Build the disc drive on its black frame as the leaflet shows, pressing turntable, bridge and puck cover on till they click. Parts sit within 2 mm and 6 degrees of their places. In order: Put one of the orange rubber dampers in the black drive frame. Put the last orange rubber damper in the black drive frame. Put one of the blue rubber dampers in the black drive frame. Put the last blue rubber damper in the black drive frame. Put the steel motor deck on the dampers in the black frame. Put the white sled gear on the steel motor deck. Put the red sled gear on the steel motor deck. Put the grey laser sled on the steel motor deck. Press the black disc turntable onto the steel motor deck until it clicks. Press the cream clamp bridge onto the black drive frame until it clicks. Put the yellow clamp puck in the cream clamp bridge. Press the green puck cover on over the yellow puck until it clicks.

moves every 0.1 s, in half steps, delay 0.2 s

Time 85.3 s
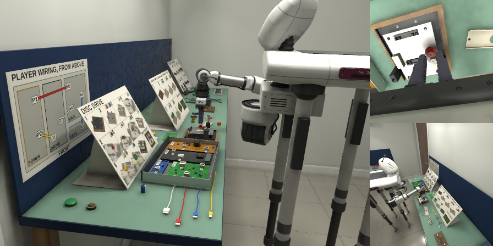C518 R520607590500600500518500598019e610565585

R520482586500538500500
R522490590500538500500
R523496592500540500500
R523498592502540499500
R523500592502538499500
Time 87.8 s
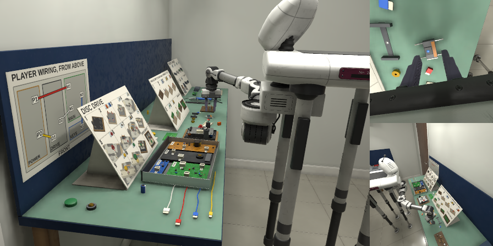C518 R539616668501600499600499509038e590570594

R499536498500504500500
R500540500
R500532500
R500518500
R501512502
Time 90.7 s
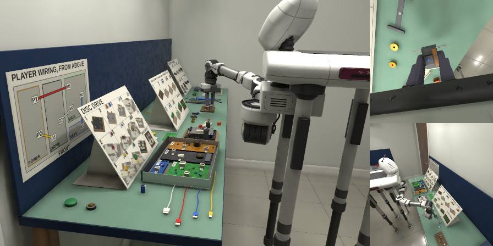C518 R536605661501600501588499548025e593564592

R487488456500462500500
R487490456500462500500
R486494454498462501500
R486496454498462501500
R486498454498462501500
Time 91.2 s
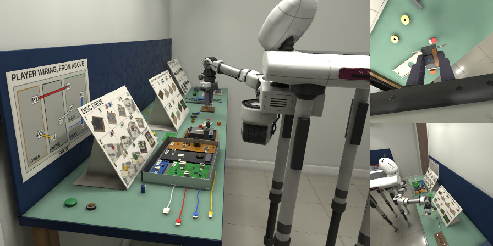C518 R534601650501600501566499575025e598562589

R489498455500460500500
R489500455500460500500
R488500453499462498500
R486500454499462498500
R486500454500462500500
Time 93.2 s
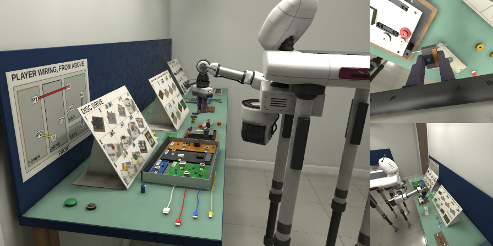C518 R521601604500600501438499579025e608563586

R487504456500462500500e498476492
R487504456500462500500e497482495
R489508455498462501500e492500502
R487510456498462501500
R487514456500462500500
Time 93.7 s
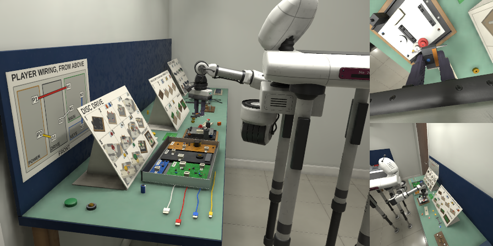C518 R518602591500600501414500551025e607561586

R489518458500462500500
R492528467500464500500
R495536480500468500500
R497538490
R498534497499494498500
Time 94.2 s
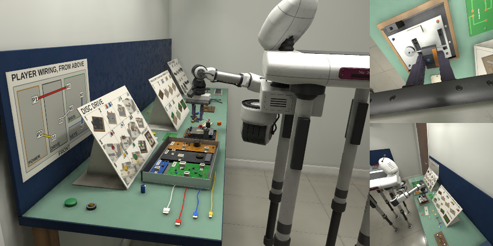C518 R515607581500600501402500520025e604567589

R500520500
hold
hold
hold
R500500500
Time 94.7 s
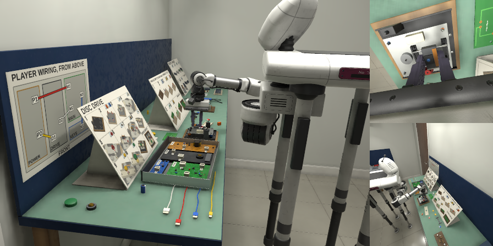C518 R515612580500600500401500515025e604569589

R502502499501498502500
R502506499
R502508499500498500500
R500510500
R500512500
R500512500
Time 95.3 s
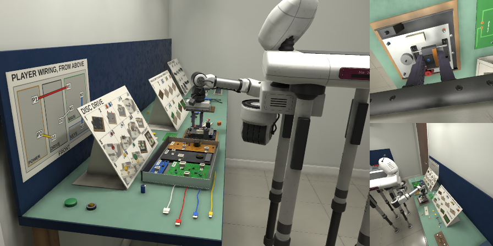C518 R515614580500600500401500513025e604570589

R500510500
R500508500
hold
hold
R500502500500500500515
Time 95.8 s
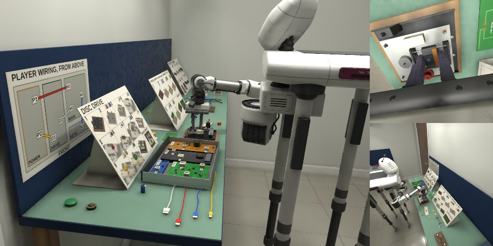C518 R515616580500600500401500513025e604571590

R500502500500500500506
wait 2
R500498500
R500488500
R500472500
R498454497
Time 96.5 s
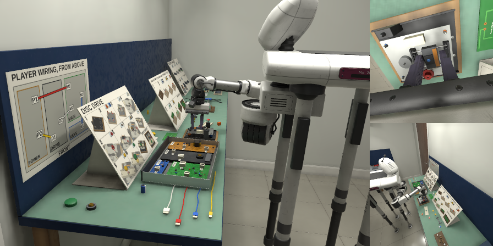C518 R515615580500600500401500513031e604571590

R494442487500500500509
R483446461
R471460433
R461476409
R454486397e435454504
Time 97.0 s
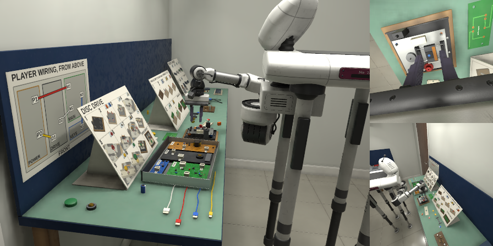C518 R512603573500600500401500513031e599563589

R453494391e424452502
R452498389e412460502
R453500388e396486509
R453500391e388494507
R453500391e376504503
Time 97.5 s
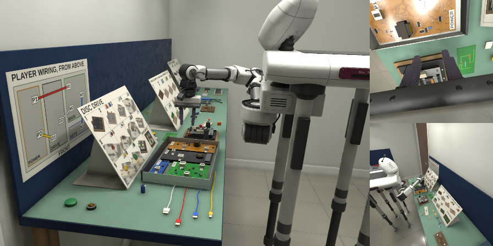C518 R501601545500600501401500513040e578553590

R453500391e366512495
R452500389e364510484
R452500389e373496467
R453500391e371500457
R453500391e379498447
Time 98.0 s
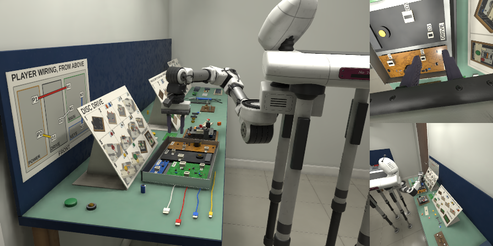C518 R490601520500600501401500513040e551554589

R453500391e381506439
R453500391e385510429
R453500391e397502422
R453500391499500503500e411494414
R453500391e410512409
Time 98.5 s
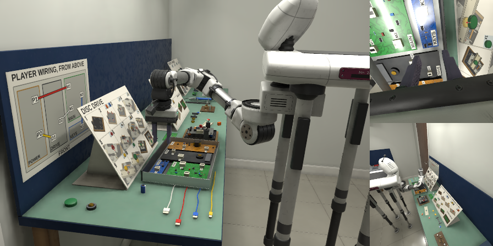C518 R477601489501600501401501513040e515554570

R452500389e414518405
R452500389e428508401
R453498391
R451498392
R449500393
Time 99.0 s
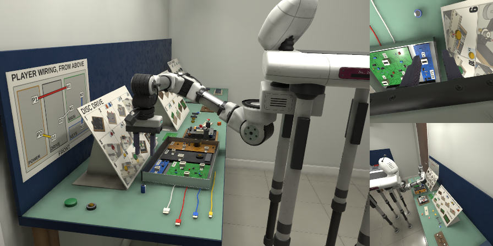C518 R465601461500600501401500514040e495555545

R444500396
R439498399
R428498408
R419500420
R416510446
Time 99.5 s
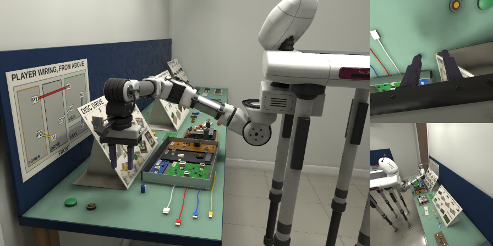C518 R453601436500600501401500514040e487556522

R422526468
R438550486
R458570493
R477564500e494522501
R489544502498500501500
